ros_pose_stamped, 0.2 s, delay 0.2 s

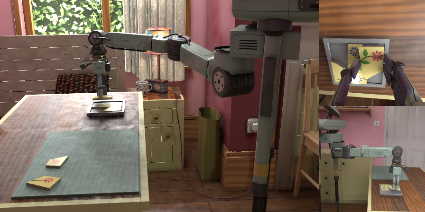R 838 -193 828, -4 6 -100, 40 -92 -7, 52. Base. Camera 37 1240 1279, 33 -90 -30, -94 -34 -1
pose: {position: {x: 0.8384, y: -0.1929, z: 0.8277}, orientation: {x: -0.978, y: -0.203, z: 0.012, w: 0.035}}
gripper: {position: 0.0523}
base: {forward: 0.0000, left: 0.0000, turn_left: 0.000}

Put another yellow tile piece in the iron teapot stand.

pose: {position: {x: 0.8427, y: -0.1955, z: 0.8169}, orientation: {x: -0.979, y: -0.200, z: 0.011, w: 0.032}}
gripper: {position: 0.0465}
